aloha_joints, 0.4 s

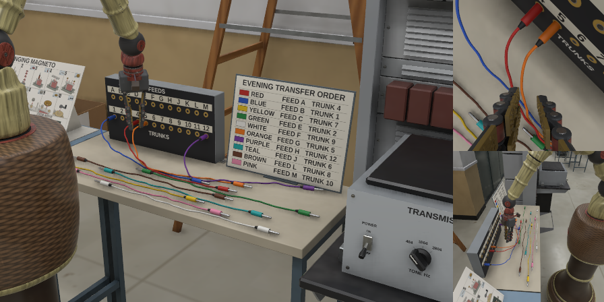R joints -16 35 28 85 12 25 -50, 633 200 140, 8 12 -99, 82 -57 0, 23. Torso joints 425. Base. Camera -649 -1320 803, 70 61 -36, 65 -76 -1
[-0.280, 0.613, 0.497, 1.485, 0.215, 0.442, -0.878, 0.17, 0.425, 0.000, 0.000, 0.000]

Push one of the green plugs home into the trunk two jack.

[-0.188, 0.552, 0.560, 1.518, 0.288, 0.490, -1.513, 0.17, 0.425, 0.000, 0.000, 0.000]
